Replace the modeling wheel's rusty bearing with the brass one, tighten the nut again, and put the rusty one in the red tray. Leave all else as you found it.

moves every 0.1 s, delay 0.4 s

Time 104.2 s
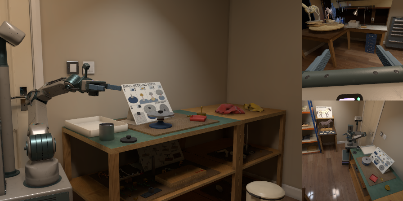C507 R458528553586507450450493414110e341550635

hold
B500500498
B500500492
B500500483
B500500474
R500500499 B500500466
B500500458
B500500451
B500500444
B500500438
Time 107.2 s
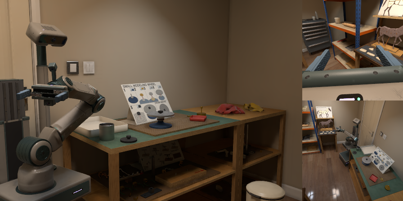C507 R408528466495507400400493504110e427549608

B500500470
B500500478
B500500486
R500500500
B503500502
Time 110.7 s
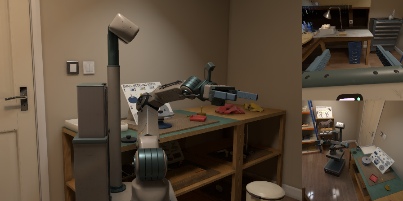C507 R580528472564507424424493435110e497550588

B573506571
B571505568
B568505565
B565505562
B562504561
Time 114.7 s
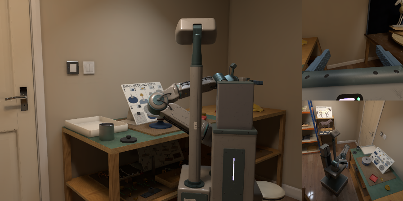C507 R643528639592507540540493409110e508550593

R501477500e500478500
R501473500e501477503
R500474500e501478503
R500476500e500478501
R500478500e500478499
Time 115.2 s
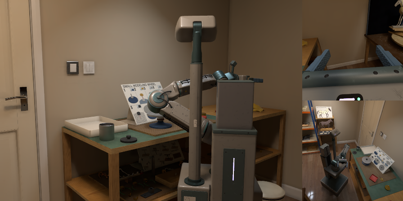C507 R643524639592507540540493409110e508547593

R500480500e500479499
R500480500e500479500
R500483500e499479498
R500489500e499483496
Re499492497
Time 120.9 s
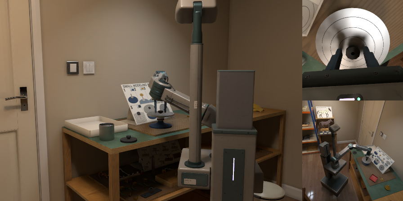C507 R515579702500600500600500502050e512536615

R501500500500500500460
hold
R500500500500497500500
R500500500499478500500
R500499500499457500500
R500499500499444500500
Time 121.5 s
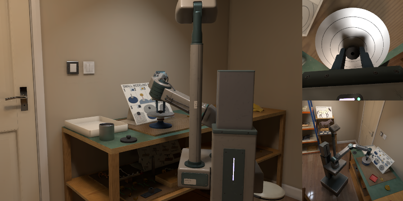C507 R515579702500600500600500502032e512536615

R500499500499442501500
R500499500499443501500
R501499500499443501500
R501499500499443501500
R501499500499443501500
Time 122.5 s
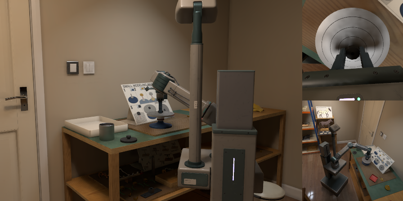C507 R515579702500600501505499600032e516526613

R501500501499443500500
R501500501499443500500
R501500501499443500500
R501500501499443500500
R501500501499443500500
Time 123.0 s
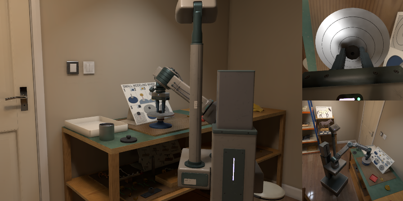C507 R515579702500600501419499558032e520520614

R501500501499443500500
R501500501499443501500
R500500501499443501500
R500500501499443501500
R500500501499443501500e508495504
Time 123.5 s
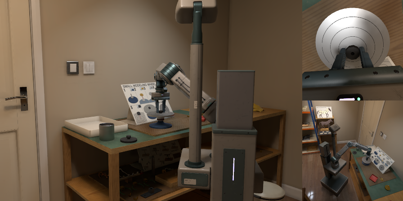C507 R515579702500600500407500463032e526514615

R500500501499443501500e503499503
R500500501499443501500e502500503
R500500501498443501500e500501502
R500500500498444500500e500501502
R501500500499444500500e500501502
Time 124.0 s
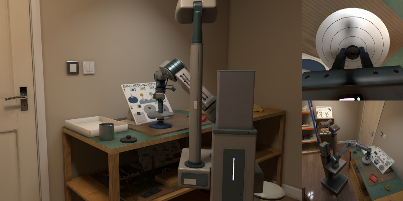C507 R515579702500600501492501400032e531509616

R501500500499443500500
R501500500499445500500
R501500500499456500500
R501500500499469500500
R501500500499476500500
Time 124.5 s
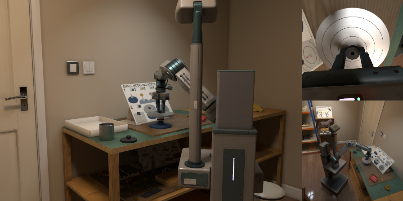C507 R515579702500600501573501431032e531509616

R501501500499478500500e514493506
R501501500499479500500e526487511
R501501500499487500500
Re511496505
hold
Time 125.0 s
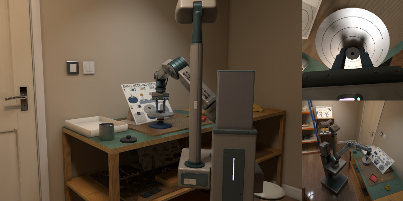C507 R515579702500600500600500500032e535507617

R501501500500500500500
hold
hold
R501501500499500500515
hold
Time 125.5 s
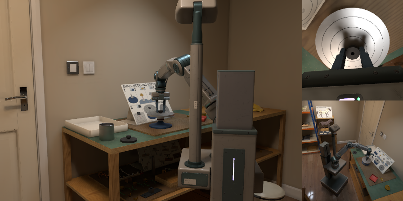C507 R515579702500600501599500516032e542503620

hold
hold
R500500499500504500500
R500500500500522500500e483507493
R500500500501543499500e468516487
R498499500501554499500
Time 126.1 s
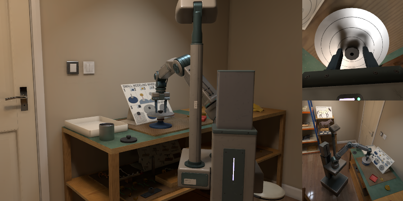C507 R515579702500600500599500516047e542503621

R499499500501556499500
R501498501501557500500
R500500499500557499500
R500500499500557499500
R501500500500556499500
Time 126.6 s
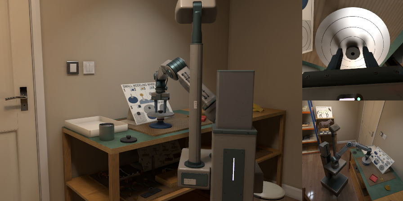C507 R515579702500600500591500458047e534508617

R500500500501557500500
R500500500500557500500
R500500500500557499500
R500500501500556499500
R500500500500556499500
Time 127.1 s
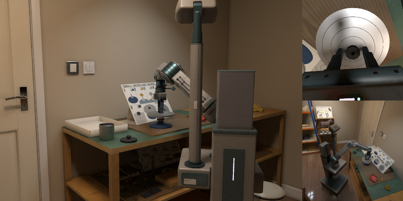C507 R515579702500600500513500401047e527513615

R501500500500557500500
R501500500501557500500
R500500499501557500500
R499500499500557500500e494509500
R500500500500557500500
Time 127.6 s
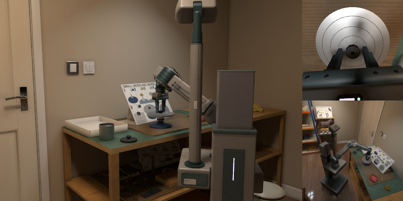C507 R515579702500600500424500435047e521519614

R501500501500557499500
R500500500500556499500
R500500500500556500500
R500500500500557500500
R500500500501557500500
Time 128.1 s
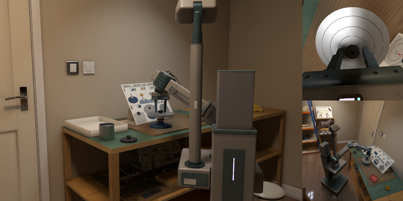C507 R515579702500600500405500530047e517525614

R500500500500557499500
R501500499500557499500
R501500500500557500500e499502500
R500500500501557500500
R500499500501557500500e500498499
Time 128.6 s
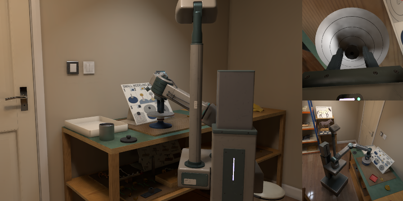C507 R515579702500600500474500597047e514531614

R500500500500557499500e501499500
R500500500500556499500
R500499500500557499500
R500500500501553500500
R501500500501535500500
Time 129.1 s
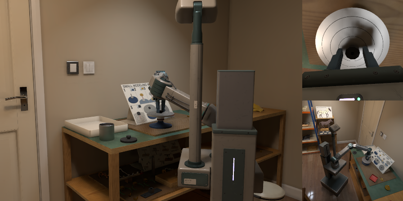C507 R515579702500600500568500574047e513533615

R501500500500514500500
hold
R500500500
R500500500500500500460
R500500500500500500460
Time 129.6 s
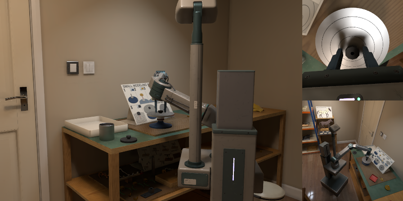C507 R515579702500600500600500502047e512535615

R500500500500500500460
R500500500500500500490
R500500500500496500490
R500500500500477500490
R500500500500457500500
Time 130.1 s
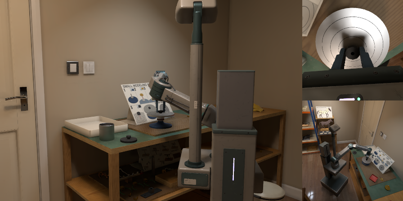C507 R515579702500600500600500502032e512535615

R500500500500446501500
R500500500500444501500
R500500500499443501500
R500500500499443501500
R500500500499443501500
R500500500499443501500
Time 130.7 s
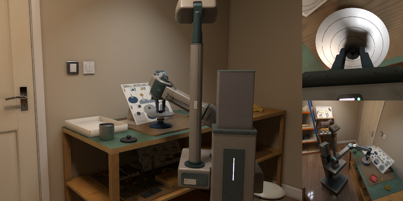C507 R515579702500600500587500549032e513533615

R500500500499443501500
R500500500499443501500
R500500500498443501500
R500500500498443500500
R500500501498443500500
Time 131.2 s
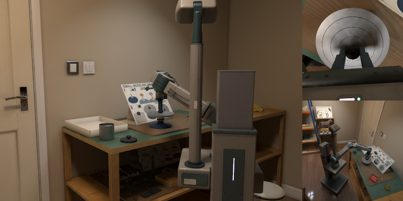C507 R515579702501600501505499600032e516526614

R500500501499443500500
R500500501499443500500
R500500501499443500500
R500500501499443500500
R500500501499443500500
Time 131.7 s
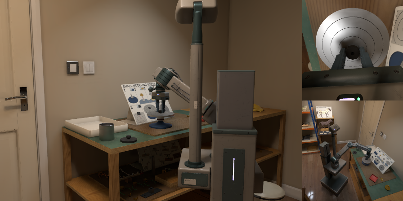C507 R515579702500600501425499566032e520520614

R500500501499443500500
R500500501500443501500
R500500501500443501500
R499500501499443501500
R499500501499443501500e507495503
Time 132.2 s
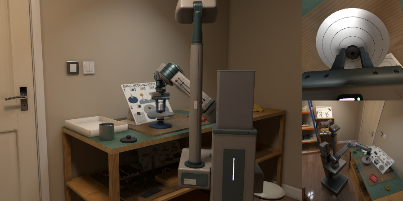C507 R515578702500600500404500472032e526514615

R499500500499443501500e504497502
R499500500499443501500e501499501
R499500500499443501500e500501501
R499500500499444501500e501500502
R499500500498444501500e500501502
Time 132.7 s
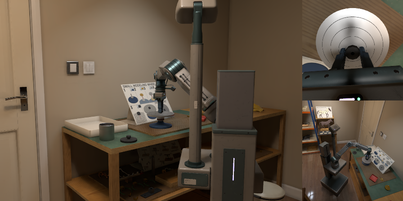C507 R515578702501600500482500402032e531510616

R499500500498443501500
R499500499499445501500
R500500499499457500500
R500500499499469500500
R500500499499476500500
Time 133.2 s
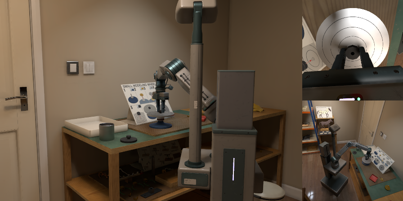C507 R515578702500600501566501425032e531509616

R500501499499478500500e512495506
R501501499498479500500e525489512
R500501499499486500500e524489511
R500501499499494500500
hold
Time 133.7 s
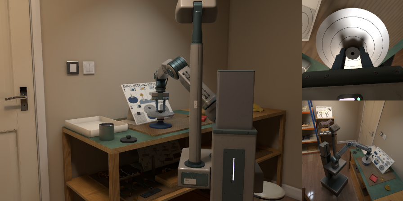C507 R515578702500600501600500495032e535506617

hold
R500501499500500500515
hold
hold
hold
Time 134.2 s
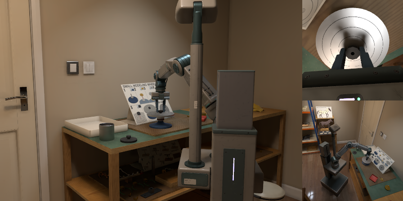C507 R515578702500600500599500516032e542503620

R500499500500509500500
R501500500500529500500e479511493
R500500500500547499500e467518489
R498499500500555499500
R500499501501557499500
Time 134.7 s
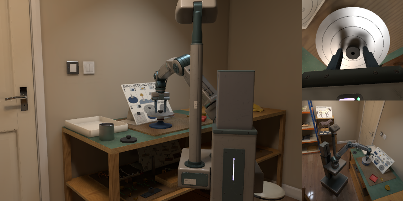C507 R515578702500600500599500516047e542503620

R502500501501557500500
R500501500500557499500
R500500500500557499500
R500500500500557499500
R500500499501557500500
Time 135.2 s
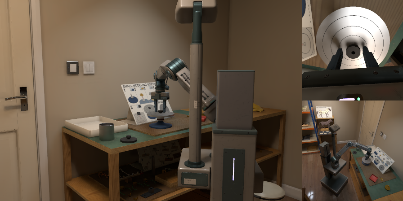C507 R514578702500600500588500453047e531509616

R500500500501556500500
R501500500500556500500
R500500500500557499500
R500500500500557499500
R500500500500557500500
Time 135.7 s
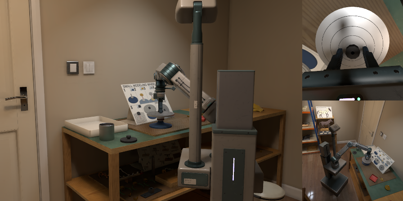C507 R515578702500600500497500400047e525515615

R501500500500557500500
R501500500500557499500e494509500
R500500500500556499500
R500500500501556500500
R500500500501557500500
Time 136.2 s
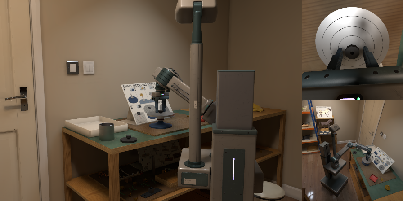C507 R515579702500600500414500449047e519521614

R500500500500557500500
R501500501500557500500
R501500500500557499500
R500500500500557499500
R500500500500557500500
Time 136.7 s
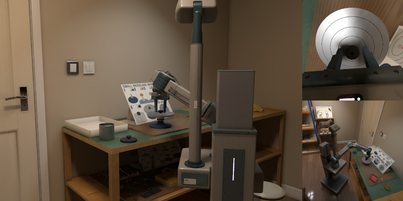C507 R515579702500600500406500535047e516526614

R501500500501557500500
R501500499501557500500e498503499
R500500500500556499500
R500500500500556499500e502497500
R500500500500557499500
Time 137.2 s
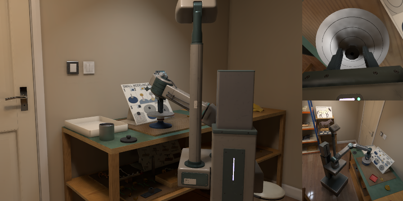C507 R515579702500600500480500598047e513532615

R500499499501557500500
R501500501501557500500
R500501500500549500500
R500500500500528500500
hold
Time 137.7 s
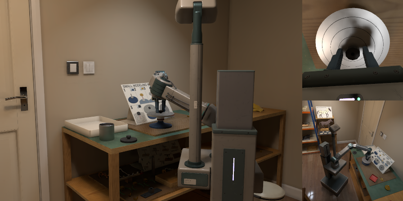C507 R515579702500600500578500562047e513533615

R500500500500501500500
hold
hold
R501500500500500500460
R501500500500500500460
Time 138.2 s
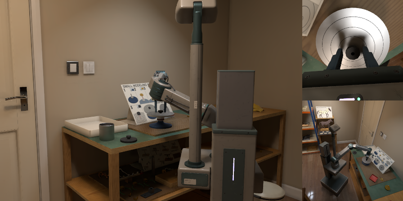C507 R515579702500600500600500502047e512536615

R500499500500500500465
hold
R500499500500491500500
R500499500500471500500
R500499500500453500500
R500499500500445500500
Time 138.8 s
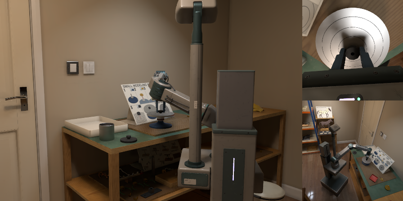C507 R515579702500600500600500502032e512536615

R500499500500443500500
R500499500500443501500
R500499500499443501500
R500499500499443500500
R500499500499443501500
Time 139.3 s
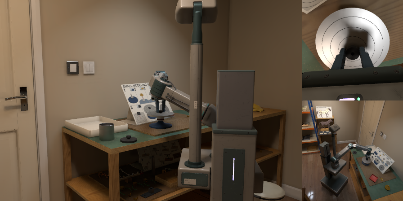C507 R515579702500600500584500554032e513533615

R500499500499443501500
R500499500499443501500
R500499500499443501500
R500499500498443500500
R500499500498443500500
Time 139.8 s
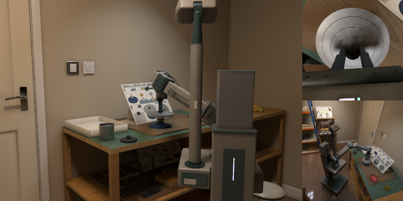C507 R515579702501600501509499600032e516526614

R500499501498443500500
R500499501499443500500
R500499501499443500500
R500499501499443500500
R500499501499443500500
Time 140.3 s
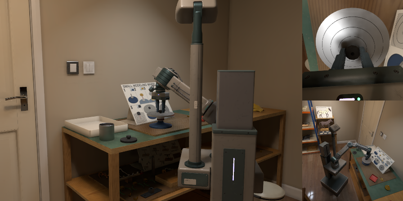C507 R515579702500600501415500553032e520520613

R500499501499443501500
R500499501499443501500
R500499501499444501500
R499499500499444501500
R499499500499443501500e508494503
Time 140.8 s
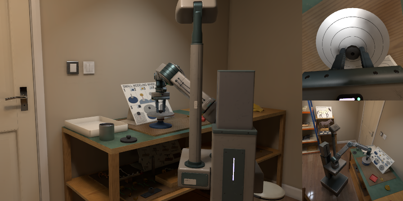C507 R515579702500600500410500457032e526514615

R499499500499443502500e504497502
R499499500498443501500e502499502
R499499500498443501500e500501502
R499499500498443501500e501501502
R499498500498443501500e500502502
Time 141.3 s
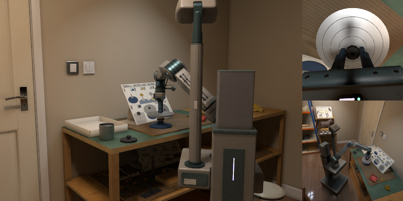C507 R515578702501600501487501401032e531509616

R499499500499443500500
R500499500499448500500
R500499499499461500500
R500499499499472500500
R500499499499477500500e509495504
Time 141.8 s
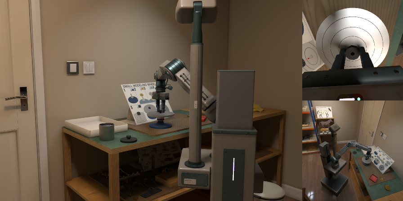C507 R515578702500600501570501429032e531509616

R500499499499478500500e517491508
R500500499499481500500e527487512
R500499499499488500500
hold
hold
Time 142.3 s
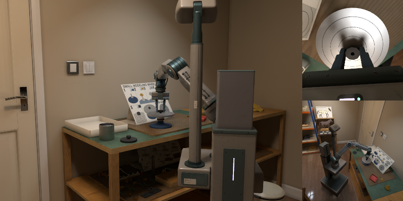C507 R515578702500600501600500498032e535506617

R500499499499500500514
hold
hold
hold
R501500500500501500500
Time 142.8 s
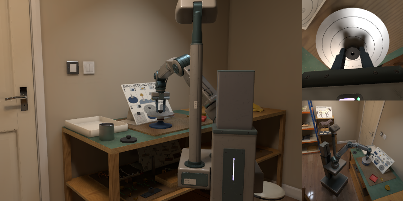C507 R515578702500600501599500516032e542503620

R501500500500514500500e492504497
R500500500500535500500e476513491
R499500500500549499500e470517489
R499499500501554499500
R501499500501555499500
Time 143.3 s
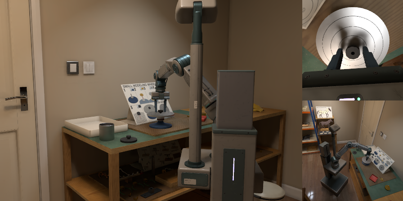C507 R515578702500600500599500516046e542503620

R501500500500555499500
R499501500500555499500
R500500500500555500500
R500500500501555500500
R501500500500555499500
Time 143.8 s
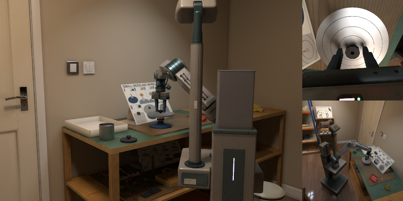C507 R515578702500600500575500433046e531509616

R500500500500554499500
R500500500500554499500
R500500500501555500500
R500500500501555500500
R501500500500555500500
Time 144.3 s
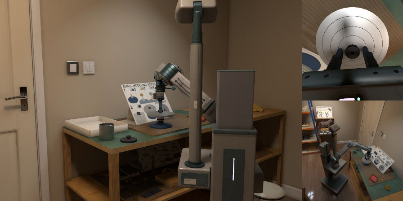C507 R515578702500600500487500401046e525515615

R500500500500555500500
R500500500500555499500e495508501
R500500500500555499500
R501500500500555500500
R500501500500555500500
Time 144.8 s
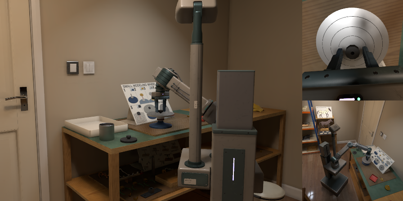C507 R515578702500600500411500454046e520521614

R501500500500555500500
R501500501501555499500
R500500500500555499500
R499500500500555500500
R501500500500555500500
